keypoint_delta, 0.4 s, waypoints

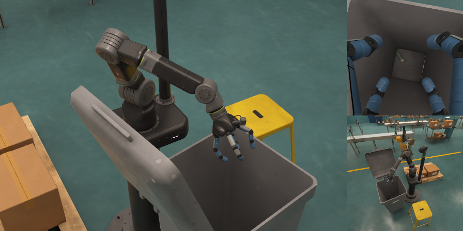R 189 1197 1290, 44 82 -35, -90 41 -16, 90, tips 0 -53 146, 52 0 147, 0 54 147, -52 0 146. Camera 2183, -2 62 78, 100 4 0

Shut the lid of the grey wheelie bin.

R467389478505482472497502498t500495500i506500500m500503500r495500500
